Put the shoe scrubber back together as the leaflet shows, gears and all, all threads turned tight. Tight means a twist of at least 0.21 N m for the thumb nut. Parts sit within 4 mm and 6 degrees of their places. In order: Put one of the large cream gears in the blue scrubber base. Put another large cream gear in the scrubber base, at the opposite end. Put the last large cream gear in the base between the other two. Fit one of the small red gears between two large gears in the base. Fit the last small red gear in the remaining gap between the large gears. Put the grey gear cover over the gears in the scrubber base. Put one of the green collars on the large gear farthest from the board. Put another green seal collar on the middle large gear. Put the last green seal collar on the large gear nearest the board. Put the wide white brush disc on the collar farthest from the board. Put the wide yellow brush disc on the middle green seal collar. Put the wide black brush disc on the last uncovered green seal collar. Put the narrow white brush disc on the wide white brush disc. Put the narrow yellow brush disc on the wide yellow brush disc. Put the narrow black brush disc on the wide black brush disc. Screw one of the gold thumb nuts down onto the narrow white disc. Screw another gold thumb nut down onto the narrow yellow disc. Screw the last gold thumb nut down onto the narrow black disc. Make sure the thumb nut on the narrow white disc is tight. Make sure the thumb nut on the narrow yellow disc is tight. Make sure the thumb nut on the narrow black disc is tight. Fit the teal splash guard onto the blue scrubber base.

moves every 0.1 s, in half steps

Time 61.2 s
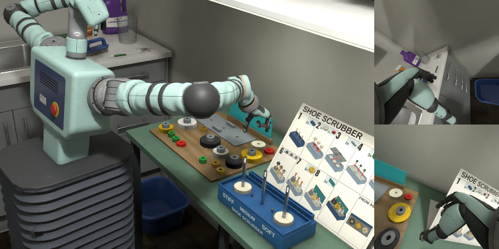C527 R567673583493598521599504512042t513502605i513577606m505536562e518612504 L413630731500600500480500402081t513510603i518411604m503410605e337606693

R525556607495544495500
R523556607493542494500
R523556605493542496500
R522558603493542496500
R519556596495540497500
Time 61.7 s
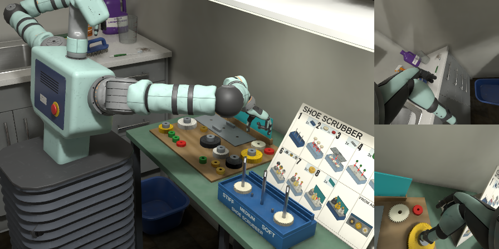C527 R575689613502599516596502472042t513502605i513577606m505536562e536628540 L413631731500600500480500402081t513510603i518411604m503410605e337606693

R518552581495534497500
R511542553497522495500
R505532526499510496500
R503520507
R500508498
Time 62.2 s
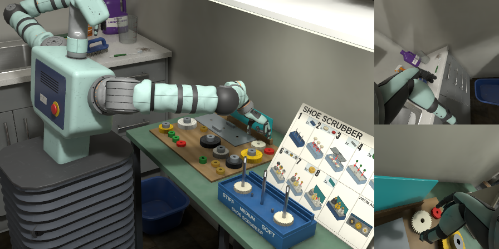C527 R578701626506599512589500455042t513502605i513577606m505536562e535637561 L413631731500600500480500402081t513510603i518411604m503410605e337606693

hold
hold
hold
R503516505
R505536507
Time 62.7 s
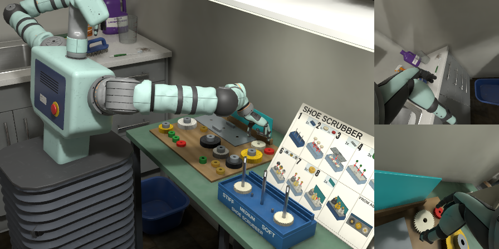C527 R578704627506599512589500455042t513502605i513577606m505536562e535638562 L413631731500600500480500402081t513510603i518411604m503410605e337606693

R503540505
R500532500500500500500
R498520498
R498508498
hold
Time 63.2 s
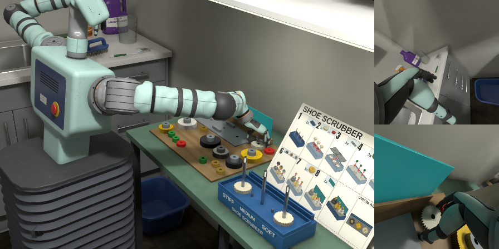C527 R579711627506599512589500455042t513502605i513577606m505536562e534643564 L413631731500600500480500402081t513510603i518411604m503410605e337606693

hold
Rt500502500i500498500
Rt500504500i500496500
hold
Rt500504500i500496500
Rt500503500i500496500
Rt500503500i500496500
Rt500503500i500496500
Rt500503500i500496500
Rt500499500i500500499
R499492496t500506500i500494500m500500499
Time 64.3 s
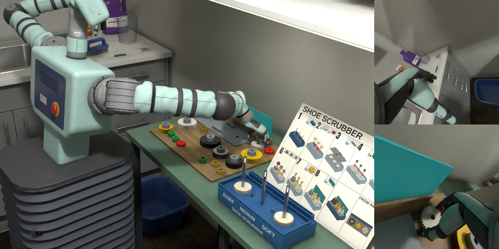C527 R579711627506599512589500455033t513507605i513569605m505536562e534643564 L413631731500600500480500402081t513510603i518411604m503410605e337606693

R497472493t501513499i501487499m500500497e504480499
R495448485t501519498i502483498
R487430454m500500497
R479420424t501519497i502481496m500500497
R473422403
